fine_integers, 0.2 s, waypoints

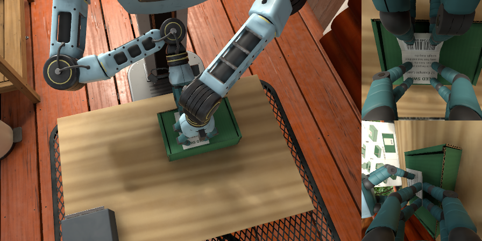R 442 -28 838, 77 1 -63, -63 -2 -77, 0, tips 19 -5 131, 19 7 131, -19 6 130, -19 -5 131. L 516 -27 832, -4 1 -100, -3 100 1, 35, tips 19 26 131, 19 -26 131, -19 -26 131, -19 25 131. Base. Camera 773 -133 1560, -39 10 -92, 24 97 0
44246,-2835,83808,-17113,16756,-7960,0,1861,-474,13069,1857,652,13084,-1857,640,13017,-1857,-499,13052,51562,-2660,83191,426,-30995,-150,3529,1886,2588,13096,1857,-2561,13113,-1857,-2553,13084,-1857,2547,13119,0,0,0

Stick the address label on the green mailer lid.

44192,-2825,83837,-17109,16724,-7984,0,1860,508,12617,1857,-1030,12196,-1857,-789,12284,-1857,898,12347,51466,-2570,81880,429,-31017,-143,3588,1886,2579,13108,1857,-2607,13122,-1857,-2634,13118,-1857,2572,13129,33,61,6
